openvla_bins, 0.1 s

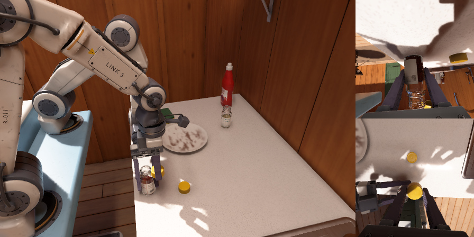R -58 147 653, 4 84 55, 17 54 -83, 38. L -94 210 717, 20 88 -44, 98 -14 15, 42. Camera 604, -4 -83 -55

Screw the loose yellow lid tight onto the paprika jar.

121 126 131 128 128 128 79 128 128 128 128 128 128 80
